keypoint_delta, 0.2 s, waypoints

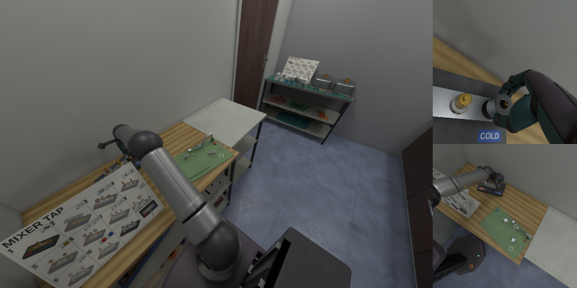R -544 654 628, 0 100 1, -74 -1 67, 36, tips 16 20 124, 24 71 125, 7 72 125, -10 43 56, -22 42 51. Base. Camera 756, 0 68 73, 100 0 0

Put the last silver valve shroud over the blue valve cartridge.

R500508500489500511511500491t502518496i499491498m500492497r500500500l501499500 B500500500
